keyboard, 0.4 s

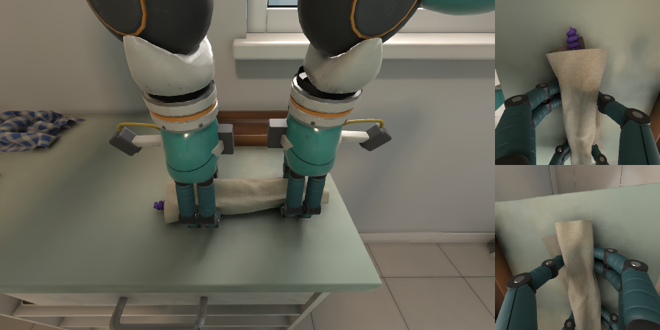R 69 228 193, 0 99 14, -1 14 -99, 36, tips 0 -26 145, 12 27 146, -12 27 146. L -58 229 179, -1 99 11, 1 -11 99, 39, tips 0 28 144, 12 -29 146, -12 -28 146. Base. Head 0 42. Camera 1049, 0 67 74, 100 0 0

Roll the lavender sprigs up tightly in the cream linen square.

R> s4 i1 x4 thumb 0 6 -1 index 0 -5 -1 middle 0 -6 -1 L> s3 x6 thumb 0 -3 0 index 0 1 0 middle 0 1 0
